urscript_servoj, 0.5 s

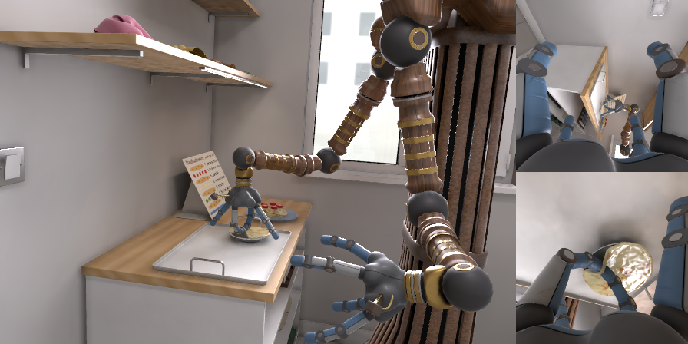R joints 39 28 -84 96 27 -102 155, 560 -65 43, -2 -6 -100, -30 -95 7, 0, tips 0 -11 165, 137 0 165, 0 8 166, -139 0 164. L joints 25 -14 64 96 88 -107 131, 239 561 142, 92 -31 -25, 39 62 67, 195, tips 0 110 179, 110 0 179, 0 -110 179, -110 0 179. Torso joints 518. Base. Camera 213 1417 512, 20 -97 -16, -98 -21 5
servoj([0.6796, 0.4923, -1.4605, 1.6734, 0.4663, -1.7720, 2.7110]) # right
rq_move(255) # right
set_thumb([0.000, -0.011, 0.165]) # right
set_index([0.137, 0.000, 0.165]) # right
set_middle([0.000, 0.008, 0.166]) # right
set_ring([-0.139, 0.000, 0.164]) # right
servoj([0.4446, -0.2522, 1.1168, 1.6766, 1.5299, -1.8600, 2.2841]) # left
rq_move(0) # left
set_thumb([0.000, 0.110, 0.179]) # left
set_index([0.110, 0.000, 0.179]) # left
set_middle([0.000, -0.110, 0.179]) # left
set_ring([-0.110, 0.000, 0.179]) # left
set_torso([0.518])
set_base([0.000, 0.000, 0.0000])

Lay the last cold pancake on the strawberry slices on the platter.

servoj([0.7499, 0.5132, -1.4515, 1.8320, 0.5200, -1.8802, 2.7176]) # right
set_thumb([0.000, -0.005, 0.161]) # right
set_index([0.133, 0.000, 0.168]) # right
set_middle([0.000, 0.000, 0.160]) # right
set_ring([-0.135, 0.000, 0.167]) # right
servoj([0.4441, -0.2519, 1.1171, 1.6744, 1.5290, -1.8598, 2.2821]) # left
set_torso([0.519])
set_base([0.000, 0.000, 0.0001])
